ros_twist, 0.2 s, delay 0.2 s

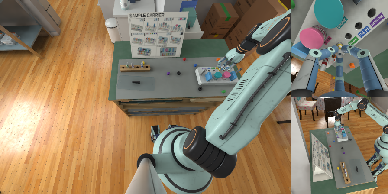R 467 -377 908, -1 -1 -100, 98 19 -1, 10, tips 0 -12 146, 11 7 146, -13 7 147. Base. Camera 29 208 1493, 36 -2 -93, -4 -100 0

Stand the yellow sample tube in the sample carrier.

twist: {linear: {x: 0.000, y: 0.000, z: 0.000}, angular: {x: 0.00, y: 0.00, z: 0.00}}
gripper: {position: 0.018}
thumb: {thumb_x: 0.000, thumb_y: -0.024, thumb_z: 0.003}
index: {index_x: 0.025, index_y: 0.013, index_z: 0.003}
middle: {middle_x: -0.025, middle_y: 0.014, middle_z: 0.004}
cmd_vel: {linear: {x: 0.000, y: 0.000}, angular: {z: 0.00}}
